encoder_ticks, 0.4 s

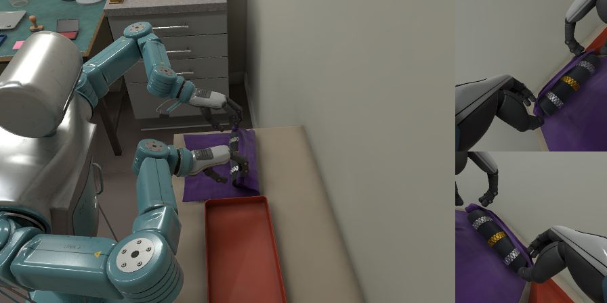R joints 125 22 -98 127 -145 86 -81, 564 1 56, 46 10 -88, 86 19 47, 35, tips 15 22 124, 21 72 125, 4 71 126. L joints 117 65 -90 141 35 -68 77, 563 187 57, 46 -10 -88, -87 17 -47, 34, tips 15 -22 124, 21 -71 125, 4 -72 125. Torso joints 104. Base. Camera 545 -572 717, 1 70 -71, 100 -4 -2
3474,2299,936,3492,401,3030,1127,35,15,22,124,21,72,125,4,71,126,3383,2789,1022,3658,2445,1272,2929,34,15,-22,124,21,-71,125,4,-72,125,104,0,0,2048

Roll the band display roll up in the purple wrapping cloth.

3482,2317,951,3487,444,2995,1092,34,15,22,124,21,72,125,4,71,126,3404,2795,1029,3642,2517,1294,2878,34,15,-22,125,21,-71,125,4,-71,125,104,0,0,2048
